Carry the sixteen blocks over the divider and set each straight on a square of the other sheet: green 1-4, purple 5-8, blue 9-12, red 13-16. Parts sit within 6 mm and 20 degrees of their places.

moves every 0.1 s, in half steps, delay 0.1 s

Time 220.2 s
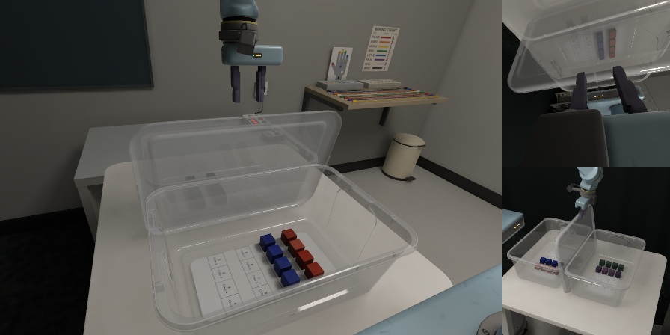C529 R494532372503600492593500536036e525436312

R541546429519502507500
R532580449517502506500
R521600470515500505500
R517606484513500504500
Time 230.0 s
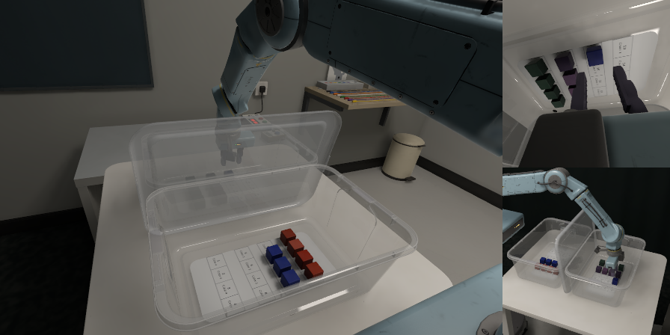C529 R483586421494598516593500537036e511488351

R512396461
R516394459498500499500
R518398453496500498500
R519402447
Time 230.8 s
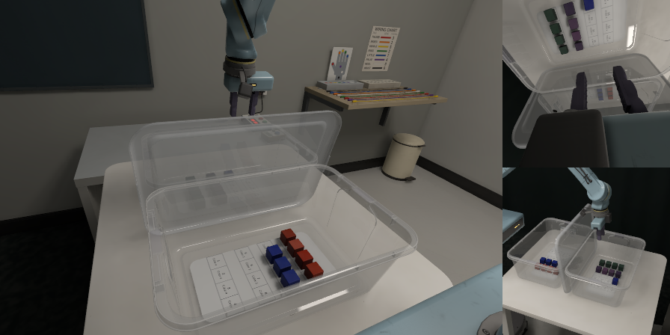C529 R491546400495599513593500538036e519449328

R534432412496500498500
R536446407495500497500
R539462401493498497500
R538486398
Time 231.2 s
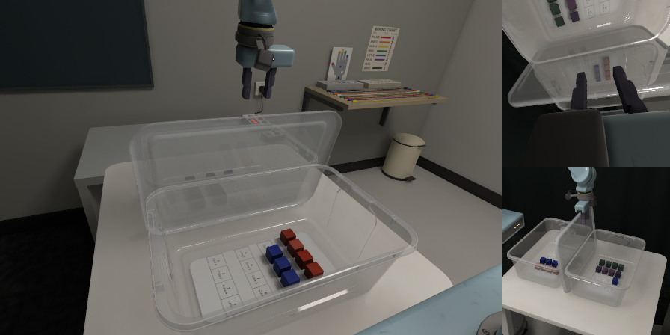C529 R498533380496599511593500538036e528434312

R537514400495500497500
R533552414495500497500
R526582433495500497500
R517598455495500497500
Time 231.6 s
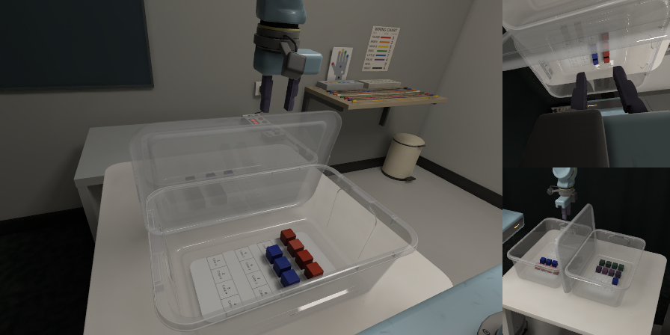C529 R506542359497600507592500538036e531431306

R513606464
R510606469496500498500
R509608473
R509608478
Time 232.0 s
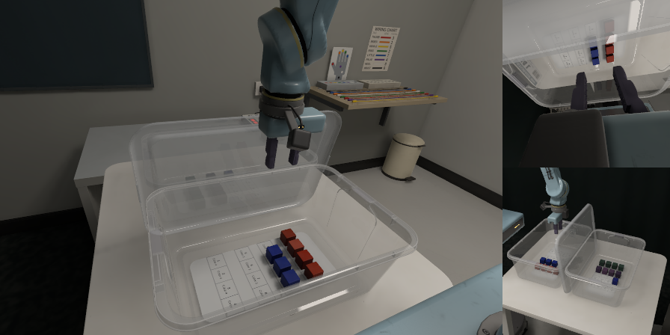C529 R508563353498600504592500538036e523441319

R508610479
R506606483
R503594488
R502576492
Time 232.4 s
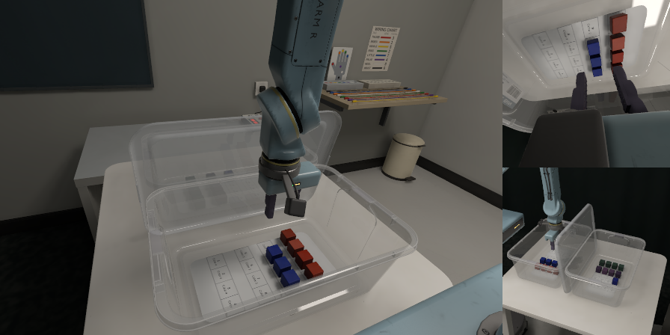C529 R510586349498600504592500538036e518457336

R500558496
R501538498498500499500
R500520500
R500508500500500500500
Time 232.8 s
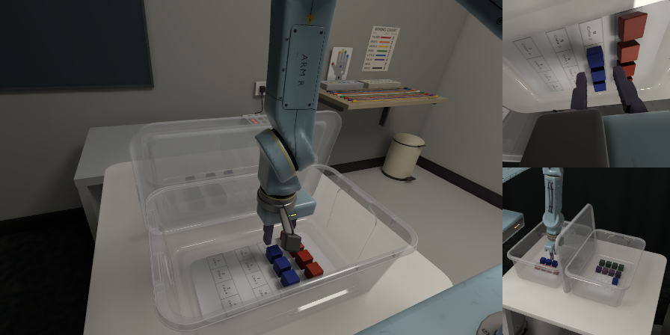C529 R510597348499600503592500538036e516465342

hold
hold
hold
hold
R500512500496500498500
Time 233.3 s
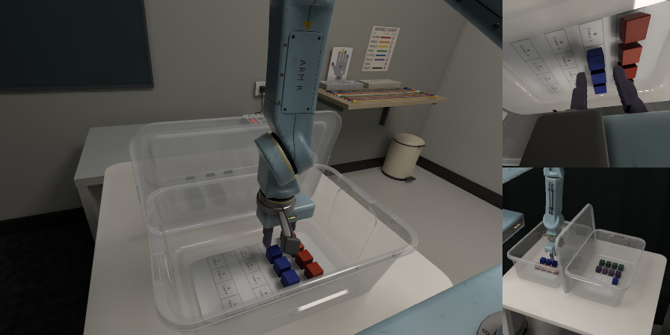C529 R510598348499600504592500538036e516466342

R500526500495498497500
R499536502494498499500
R500536500
R502528501
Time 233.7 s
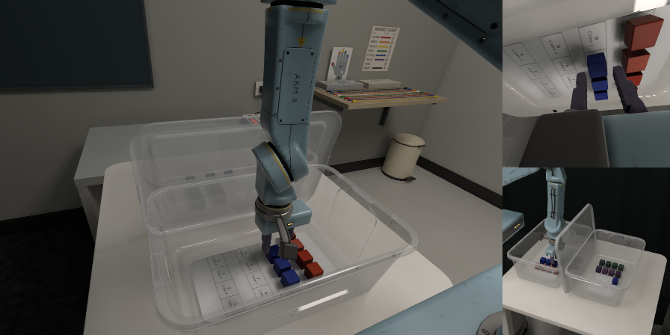C529 R510604348499600500592501539036e515472346

R502518501
R502508501
hold
hold
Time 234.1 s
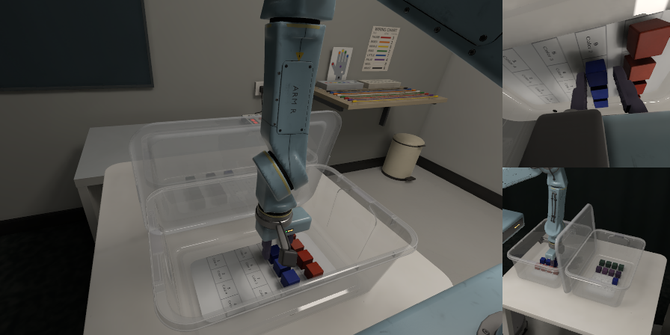C529 R510607348499600500592501539036e515475347

hold
R500500500500500500464
hold
hold
hold
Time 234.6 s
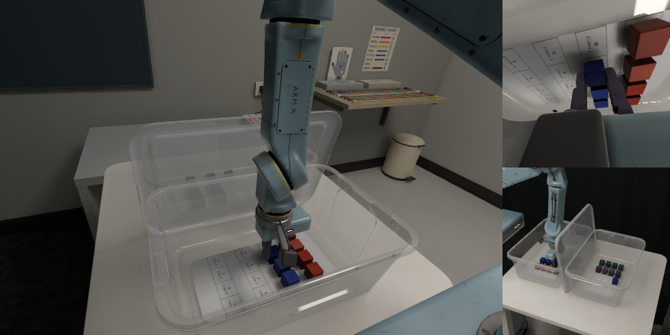C529 R510607348499600500592501539025e515475347

hold
hold
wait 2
R501488498
R501476498
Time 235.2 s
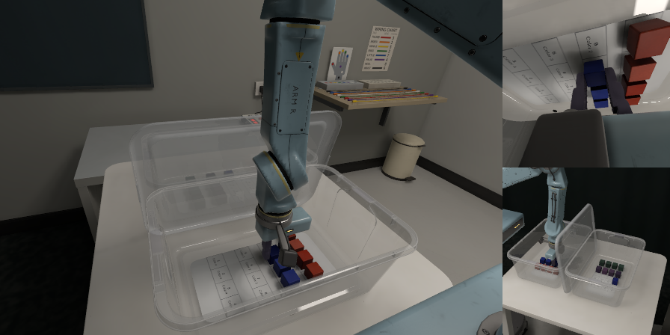C529 R510607348499600500592501539025e515474347

R500464500
R499452502
R501430503
R500412504
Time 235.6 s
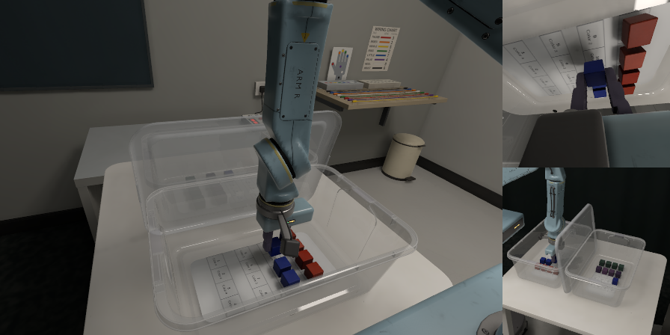C529 R510597348499600500592501539025e517463341

R498400508
R497394510
R497392512e515422414
R495392515e517432415
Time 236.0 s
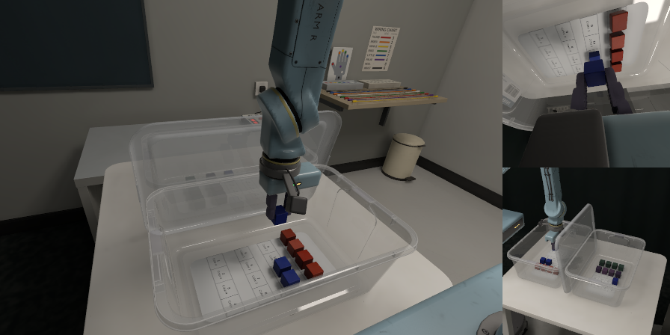C529 R510572350499600500592501539025e521445324

R494396517e527442426
R495392520e535446432
R494396522e534456443
R489394528501500498500e535464450
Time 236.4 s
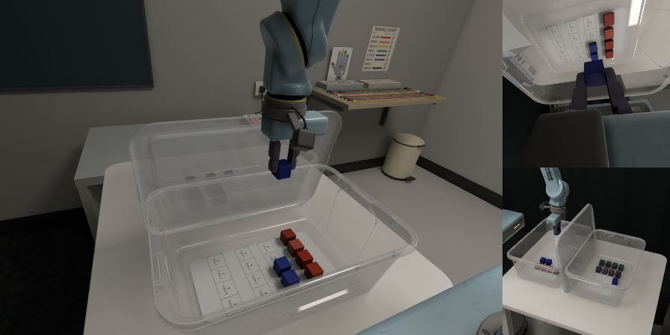C529 R509549354499600500592501539025e528433309

R486402538
R482410551
R473432569
R467458586
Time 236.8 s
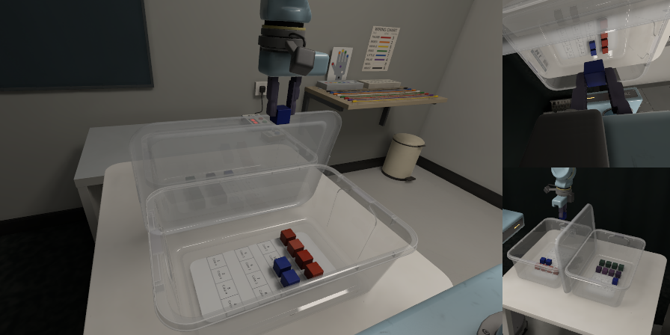C529 R506531363500600500592500539025e532430305

R463496595
R463528595
R465556590
R471572579500502500500
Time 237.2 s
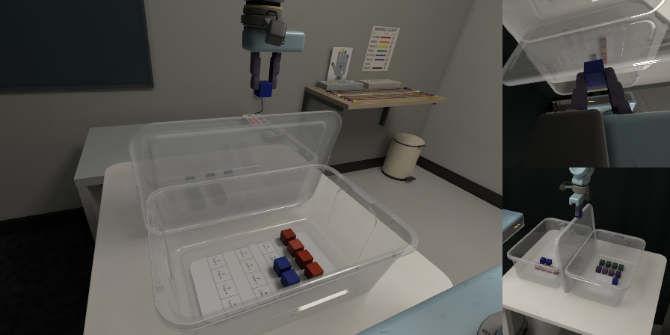C529 R498531382500600500592500539025e524440320

R471582573
R472586567
R477592562
R478594558
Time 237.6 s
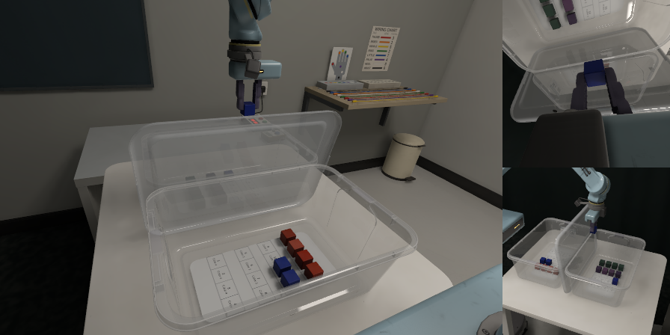C529 R492548397501600499592499538025e517457335

R480598555
R480600550
R484600548
R485604544
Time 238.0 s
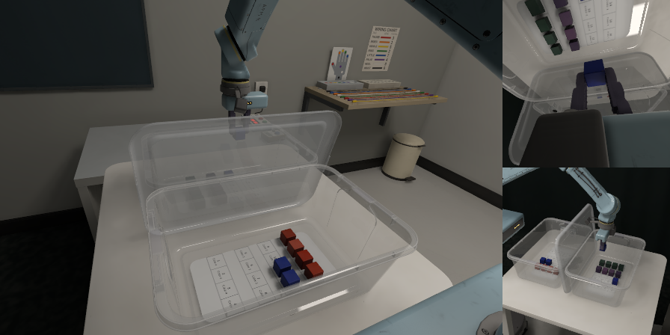C529 R488571410501600499592499538025e512476347

R486602538
R489594528
R492580516
R497562507
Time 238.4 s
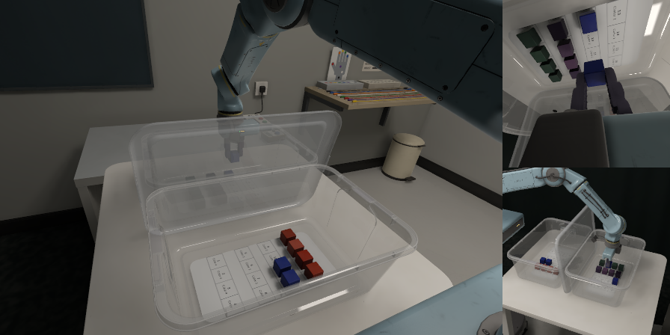C529 R485589416501600500592499538025e511495354

R501540503
R502522501
R500510500
hold
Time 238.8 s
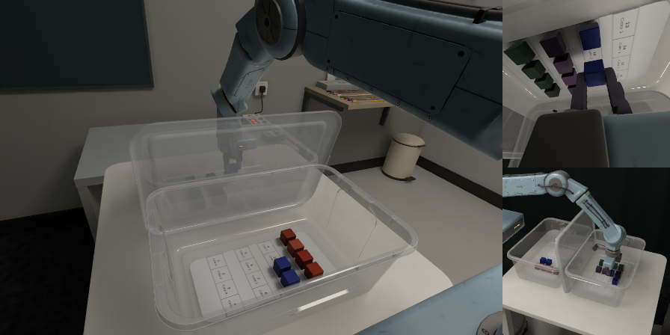C529 R485596417500600500592500538025e511499355

hold
hold
hold
R500514500
R500528500
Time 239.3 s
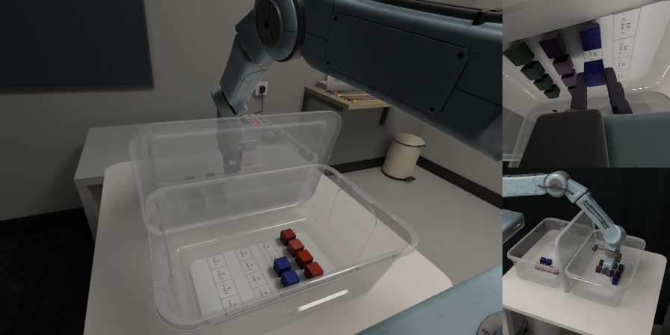C529 R485598417501600500592499538025e510501355

R500538500
R500538500
R500530500
R498518499e495514497
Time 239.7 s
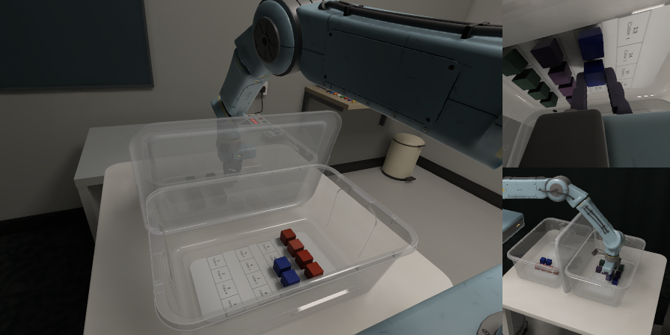C529 R485605417501600500592499538025e510507356

R498508499e495508497
R500504500500500500511e498504499
hold
hold
